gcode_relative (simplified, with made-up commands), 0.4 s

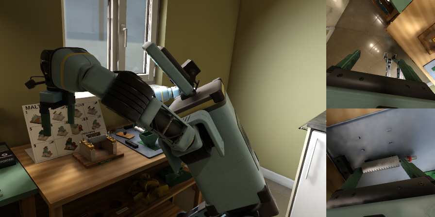R 496 -480 38, -1 0 -100, -86 51 1, 110. L 506 351 338, 0 0 -100, 0 -100 0, 110. Base. Camera 32 978 627, 20 -94 -28, -97 -23 7

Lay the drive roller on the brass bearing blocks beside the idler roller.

T1 G91 G1 X0.0 Y0.0 Z0.3 A0.0 B0.0 C0.0 S89.6
